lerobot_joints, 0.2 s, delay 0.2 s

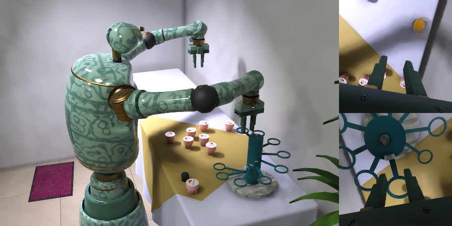R joints 119 43 -111 82 -107 103 -93, 570 -291 237, 0 0 -100, -99 -11 0, 30. L joints 117 45 -97 62 142 -125 146, 595 382 306, 0 -1 -100, 100 -9 0, 30. Torso joints 273. Base. Camera -75 -1459 928, 23 87 -43, 96 -27 -2
{"right_j1.pos": 119.5, "right_j2.pos": 43.1, "right_j3.pos": -110.8, "right_j4.pos": 81.9, "right_j5.pos": -106.9, "right_j6.pos": 102.6, "right_j7.pos": -92.9, "right_grip.pos": 28, "left_j1.pos": 117.2, "left_j2.pos": 44.7, "left_j3.pos": -96.8, "left_j4.pos": 62.0, "left_j5.pos": 142.2, "left_j6.pos": -124.6, "left_j7.pos": 145.9, "left_grip.pos": 27, "t1.pos": 273.3, "forward.pos": 0.0, "left.pos": 0.0, "turn_left.pos": 0.0}

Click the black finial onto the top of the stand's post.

{"right_j1.pos": 122.1, "right_j2.pos": 44.9, "right_j3.pos": -109.5, "right_j4.pos": 91.5, "right_j5.pos": -107.3, "right_j6.pos": 104.2, "right_j7.pos": -85.8, "right_grip.pos": 28, "left_j1.pos": 117.2, "left_j2.pos": 44.7, "left_j3.pos": -96.8, "left_j4.pos": 62.1, "left_j5.pos": 142.2, "left_j6.pos": -124.6, "left_j7.pos": 146.0, "left_grip.pos": 27, "t1.pos": 273.3, "forward.pos": 0.0, "left.pos": 0.1, "turn_left.pos": 0.0}
